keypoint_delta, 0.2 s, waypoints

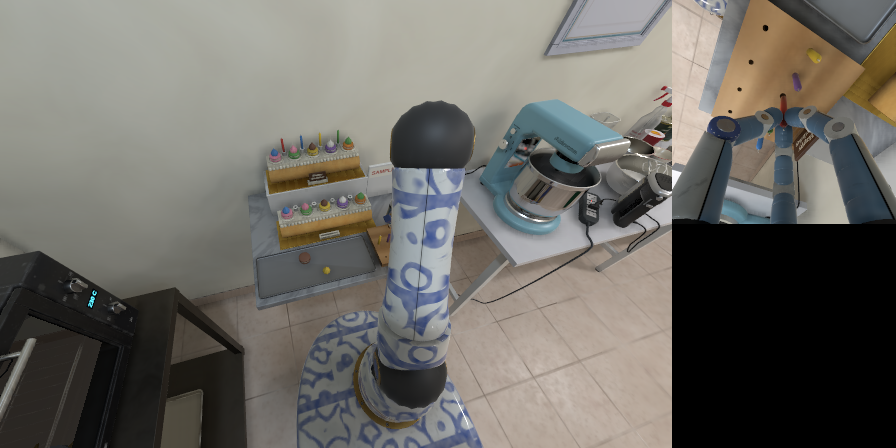R 203 636 500, 0 100 -1, -26 1 97, 4, tips 0 -10 146, 8 5 147, -8 5 147. Base. Head -14 51. Camera 723, 0 78 63, 100 0 0

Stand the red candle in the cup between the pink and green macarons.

R480450500499500504501500496t500505497i493496496m507496496 B500500500 E501500
